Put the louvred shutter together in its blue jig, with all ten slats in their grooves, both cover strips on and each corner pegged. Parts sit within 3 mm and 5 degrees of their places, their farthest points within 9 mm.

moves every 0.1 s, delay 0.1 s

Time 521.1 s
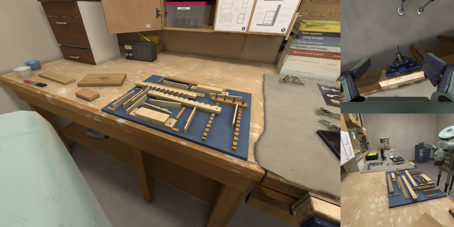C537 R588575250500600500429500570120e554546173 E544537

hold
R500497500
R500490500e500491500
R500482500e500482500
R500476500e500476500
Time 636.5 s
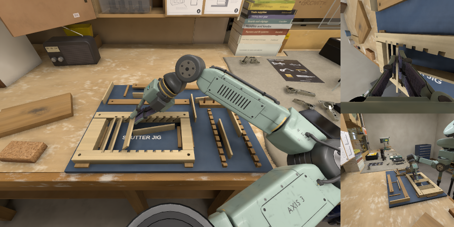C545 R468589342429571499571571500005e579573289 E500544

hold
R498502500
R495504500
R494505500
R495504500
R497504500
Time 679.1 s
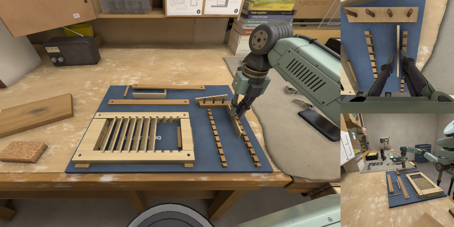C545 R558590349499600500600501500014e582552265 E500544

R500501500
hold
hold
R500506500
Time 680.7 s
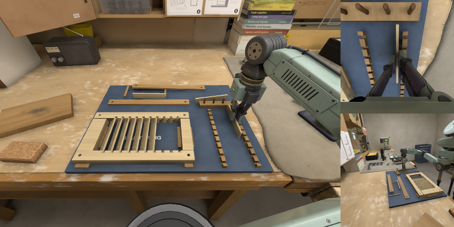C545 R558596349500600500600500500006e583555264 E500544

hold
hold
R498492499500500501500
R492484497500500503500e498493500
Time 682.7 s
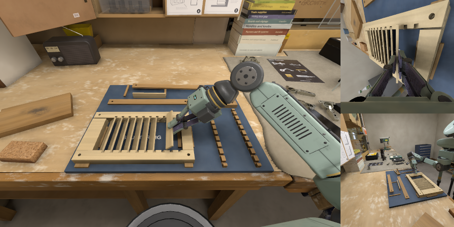C545 R500589331429571501571571500005e587581259 E500544

R498502500
R495504500
R494505500
R495504500
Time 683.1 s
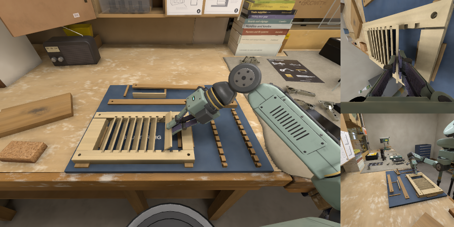C545 R499590331429571501571571500005e587581260 E500544

R497504500
R498504500
R498504500
R497504500
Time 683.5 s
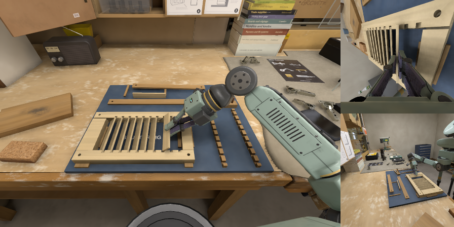C545 R498591331429570501570571500005e587582260 E500544

R494506500e500500501
R492508500e500500501
R490509500e499501504
R490509500e499501504
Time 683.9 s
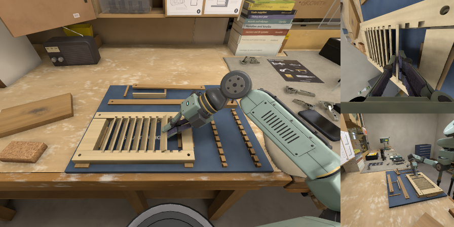C545 R495594331429570501570571500005e587583261 E500544

R492509500
R495505500
R497503499
R499501500
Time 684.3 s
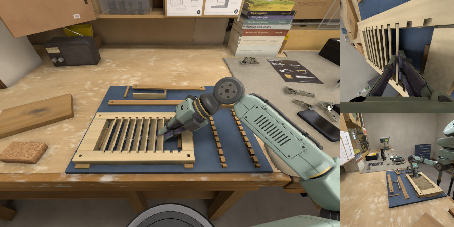C545 R492598331429571501571571500005e587585262 E500544

hold
hold
R500500500500500500510
R500500500500500500505
hold
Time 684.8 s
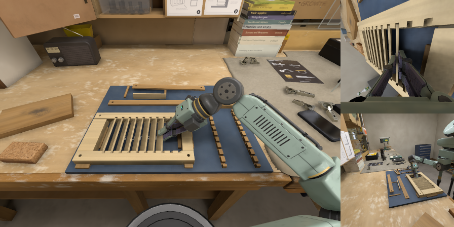C545 R492598331429571501571571500006e587585262 E500544

hold
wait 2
R505494500
R509488501
R506482505500504498500
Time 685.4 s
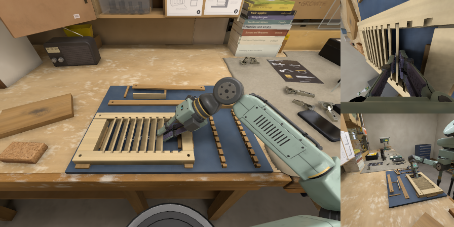C545 R492597331429571501571571500011e587585262 E500544

R499481511500509496503
R495486517499513493500e499462505
R493494521498516492500e497458506
R491498523498518492500e494457508
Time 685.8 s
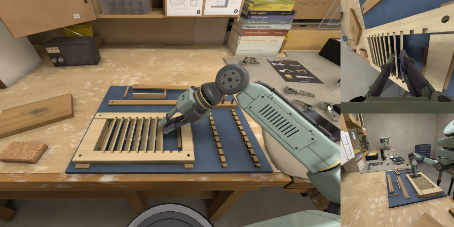C545 R493590335434574508574567492014e587575263 E500544

R491500523498518492500e492458509
R492501522498518491500
R492501522497518491500
R492500523497519492500
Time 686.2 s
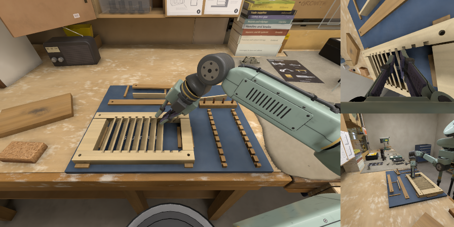C545 R490590344447582520577557471014e583557267 E500544

R492500523496518493500e484475525
R492500523496518493500e485488533
R492500523495518493500e484496538
R492500522494519493500e482497539
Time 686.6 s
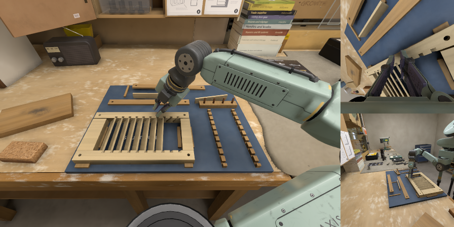C545 R486590353462589527572546448014e577546278 E500544

R492500522494519493500e480501541
R491500522494519493500e479504542
R491501522493518494500e477507541
R492501521493518495500e475505537
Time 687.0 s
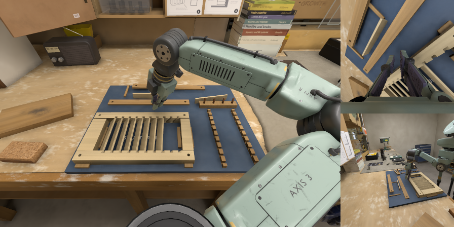C545 R483590363479594526559534427014e569546295 E500544

R492501522493518495500e474505535
R491500522493518496500e472504533
R491500521492518497500
R491500521492518497500
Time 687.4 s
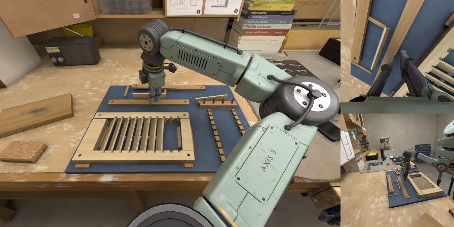C545 R480590372491598520540522411014e558549309 E500544

R492500521492518497500
R491500521492518498500
R491501521492517499500
R492500519492516499500
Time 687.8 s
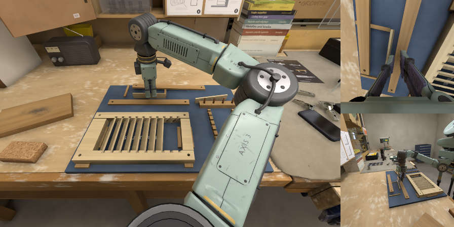C545 R476590380498600509516509402014e546546319 E500544

R494500515494513499500
R496500509497507500500
hold
hold
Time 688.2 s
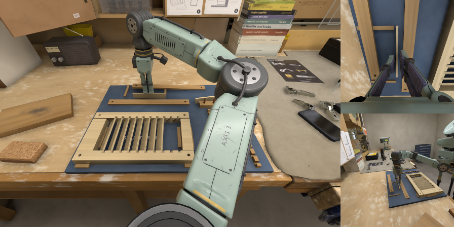C545 R473590387500600500499500400014e537547325 E500544

hold
R500506500e501498499
R501511500
R501514500
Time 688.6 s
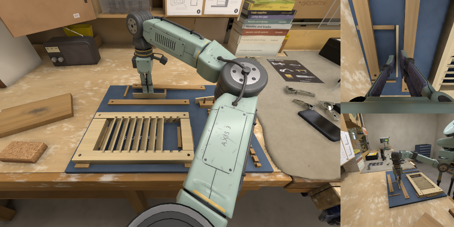C545 R473591387500600500499500400014e537547325 E500544

R500513500
R499508500
R500503500
hold
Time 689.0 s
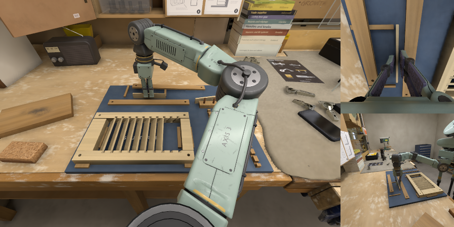C545 R473596387500600500499500400014e538549325 E500544

R500500500500500500486
hold
hold
hold
hold
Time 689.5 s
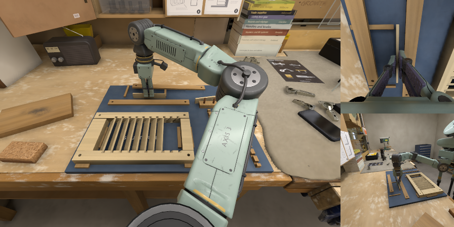C545 R473596387500600500499500400006e538549325 E500544

hold
hold
hold
R501492499500499500500
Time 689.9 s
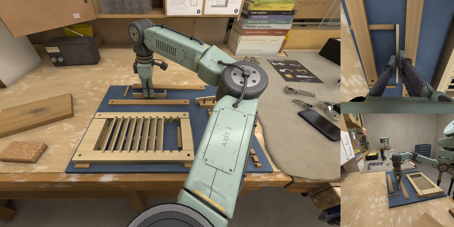C545 R473596387500600500499500400005e538549325 E500544

R502484498500497500500
R504480495500491500500
R506482491500485499500
R507487489500482499500e508495493
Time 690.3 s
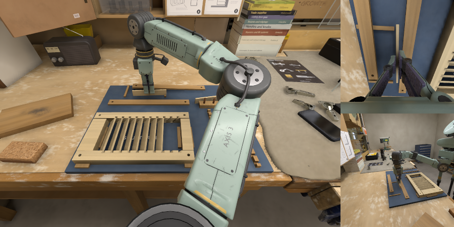C545 R475590385500600500507500400005e538547324 E500544

R507491488500480500500e510496492
R508495488499480500500e511500493
R507496487499480500500e511502494
R508498488500481500500e511502494
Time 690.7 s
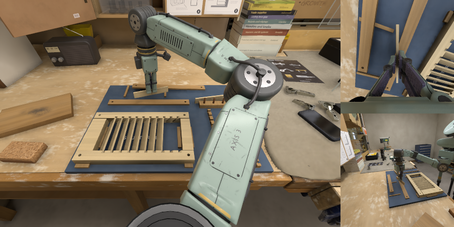C545 R478587380500600500535500406005e542546321 E500544

R507499488500481500500
R508500488500480500500
R507500488499480500500
R508500488499481500500
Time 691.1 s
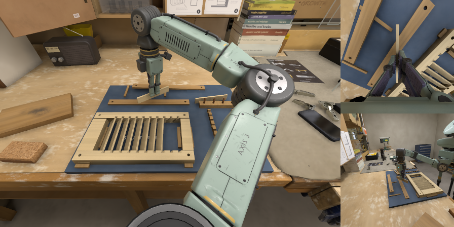C545 R481586375500600500559500420005e547547319 E500544

R507500488500481500500e510503494
R508500488500480500500e512503492
R508500487500480501500e512505492
R509500486500481501500
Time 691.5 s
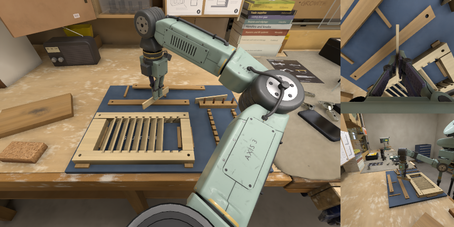C545 R484586370500600500579500439005e551550316 E500544

R509500486501481502500
R510499485501481503500e517498484
R510500483501481504500e519496480
R511499481501481505500e520502480
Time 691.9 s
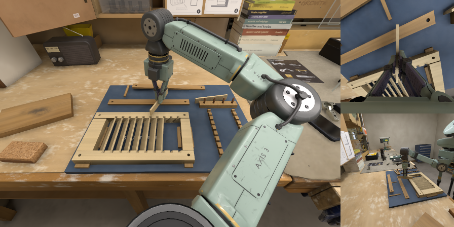C545 R488586364496600501593504463005e557552312 E500544

R511500480501482507500e522515482
R513500479501483509500e524514477
R514500477501484511500e526511470
R515500475501487513500e528519467
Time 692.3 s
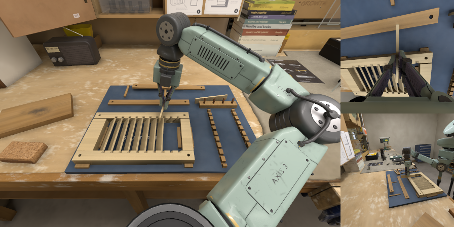C545 R492586356485599501598515488005e566555303 E500544

R515500475501490516500e527532469
R515500475500494518500
R514500475499497519500
R514500475499499519500
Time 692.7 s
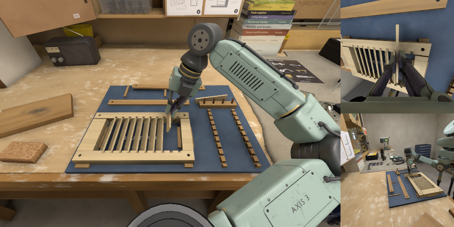C545 R499586345463593500593537500005e578566289 E500544

R514500476499500519500e514544466
R514502476499500520500e511546463
R513504477499500519500e506547465
R510507482500500515500e501540473
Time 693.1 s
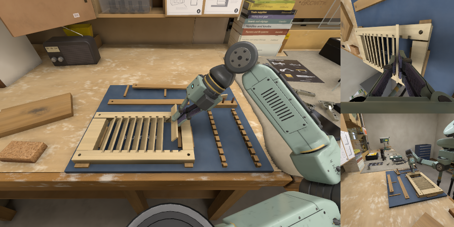C545 R504586335438579500579562500005e584585275 E500544

R507510488500499509500e500529479
R503508494499499505500e499516490
hold
hold
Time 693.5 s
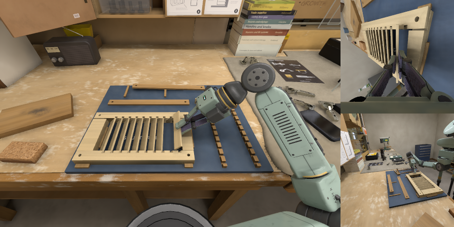C545 R507589331429570499570571500005e584598266 E500544

R500500500500500499500
hold
Re505486491
Re508472483
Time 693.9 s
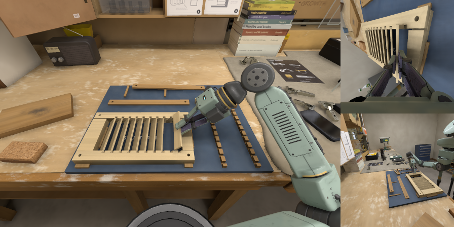C545 R507589331429571499571571500005e584598266 E500544

Re508462480
Re506461480
Re505462480
Re502461482
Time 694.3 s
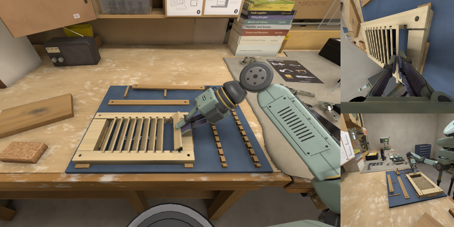C545 R507590331429571499571571500005e587585259 E500544

Re500463484
Re499472488
hold
hold
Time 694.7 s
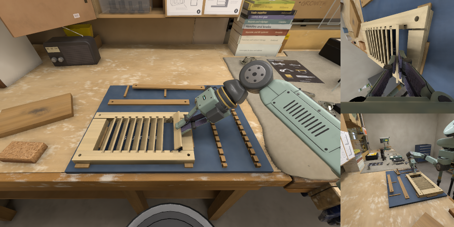C545 R507589331429571499571571500005e587570253 E500544

hold
R498502500
R495504500e501509504
R494505499e501515506
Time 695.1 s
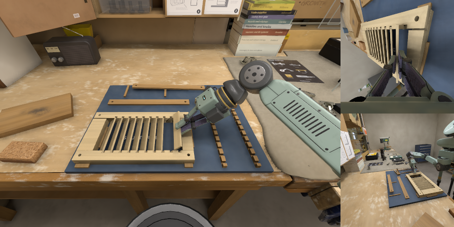C545 R506590331429571499571571500005e587570252 E500544

R495504500e501516506
R497504500e501510502
R498503500e501504499
R498503500
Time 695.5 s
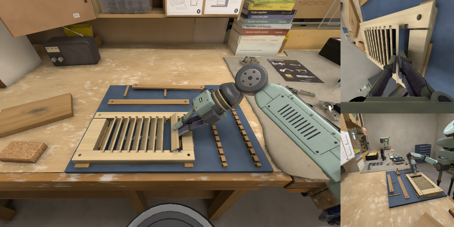C545 R504591331429571499571571500005e588575254 E500544

R497504500
R494506500
R492508500
R490510500
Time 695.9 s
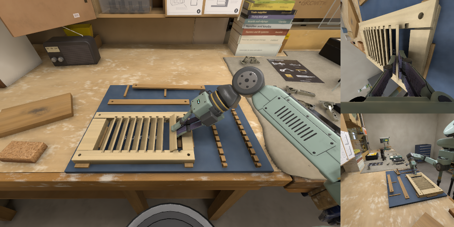C545 R503593331429571499571571500005e588575255 E500544

R490510500e500502503
R492509500e500501502
R494506500
hold
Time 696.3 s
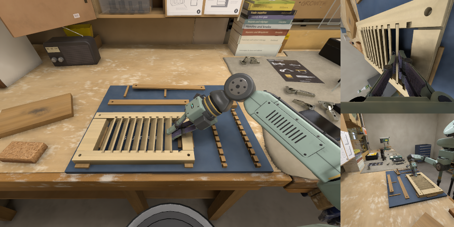C545 R499597331429571499571571500005e588577256 E500544

hold
hold
R500500500500500500510
R500500500500500500504
hold
